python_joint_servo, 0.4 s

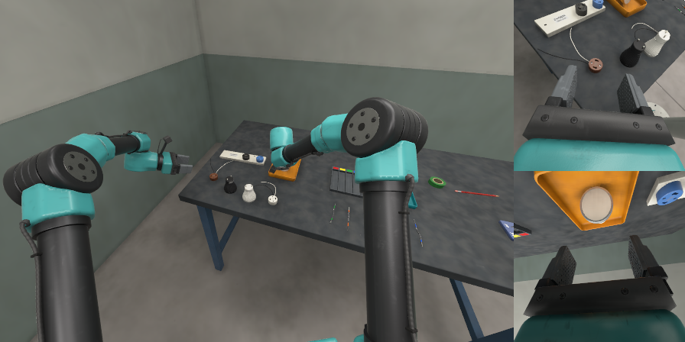R joints -5 42 100 -92 35 105, 784 -235 981, 58 -28 -77, 44 90 1, 80. L joints 7 51 65 53 62 72, 776 201 971, 28 -87 -41, -95 -31 0, 62. Camera 54 -11 1511, 76 -10 -64, -13 -99 0
right.servo_j([-0.095, 0.729, 1.744, -1.607, 0.617, 1.826])
right.gripper.move(0.080)
left.servo_j([0.126, 0.883, 1.137, 0.923, 1.082, 1.256])
left.gripper.move(0.062)

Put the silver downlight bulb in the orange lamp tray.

right.servo_j([-0.114, 0.706, 1.740, -1.553, 0.630, 1.778])
